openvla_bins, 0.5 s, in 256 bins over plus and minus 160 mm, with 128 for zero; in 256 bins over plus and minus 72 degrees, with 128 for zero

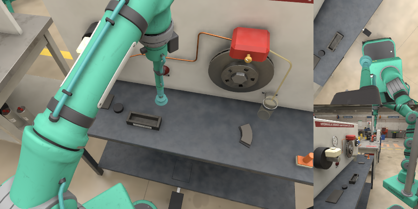R 12 -10 605, 8 55 83, 51 69 -51, 40. Camera 1799, -8 -55 -83

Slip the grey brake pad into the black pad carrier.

197 138 188 127 121 117 255
